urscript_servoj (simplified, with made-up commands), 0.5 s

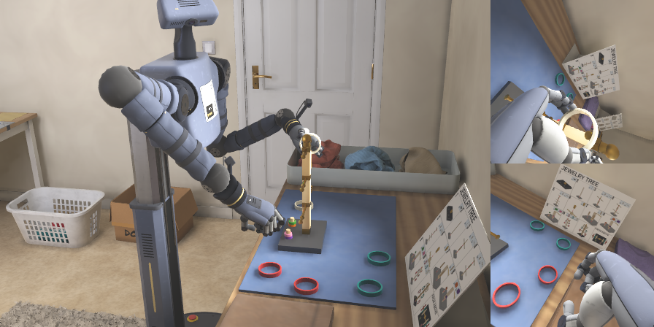R joints -3 113 -43 125 145 1 -32, 370 -375 220, -3 30 -95, 100 10 0, 22, tips 17 21 106, 16 73 108, 6 44 74, -10 40 66, -21 39 59. L joints -10 18 5 129 70 -63 90, 433 106 312, 17 -97 17, -71 -1 71, 63, tips 15 -8 125, 24 -85 125, 7 -85 125, -10 -43 56, -22 -42 51. Torso joints 819. Base. Camera 655 -1616 892, -24 91 -35, 97 24 -4
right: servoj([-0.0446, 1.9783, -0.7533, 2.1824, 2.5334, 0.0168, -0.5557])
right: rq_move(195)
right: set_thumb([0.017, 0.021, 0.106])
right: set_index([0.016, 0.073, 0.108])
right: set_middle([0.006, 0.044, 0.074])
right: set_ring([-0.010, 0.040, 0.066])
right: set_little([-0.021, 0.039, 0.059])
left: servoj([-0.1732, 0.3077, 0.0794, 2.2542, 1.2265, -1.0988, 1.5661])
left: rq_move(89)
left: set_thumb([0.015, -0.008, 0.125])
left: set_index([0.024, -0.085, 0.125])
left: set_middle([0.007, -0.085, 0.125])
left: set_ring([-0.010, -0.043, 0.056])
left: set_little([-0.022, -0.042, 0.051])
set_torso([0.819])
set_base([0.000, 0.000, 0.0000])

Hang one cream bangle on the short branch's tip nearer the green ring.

right: servoj([-0.0441, 1.9775, -0.7533, 2.1816, 2.5333, 0.0160, -0.5559])
right: rq_move(196)
right: set_index([0.016, 0.072, 0.108])
left: servoj([-0.1612, 0.2862, 0.0354, 2.2646, 1.1670, -1.0938, 1.5963])
left: rq_move(128)
left: set_thumb([0.019, -0.053, 0.114])
left: set_index([0.022, -0.064, 0.123])
left: set_middle([0.006, -0.060, 0.119])
left: set_little([-0.021, -0.041, 0.051])
set_base([0.000, 0.000, -0.0002])
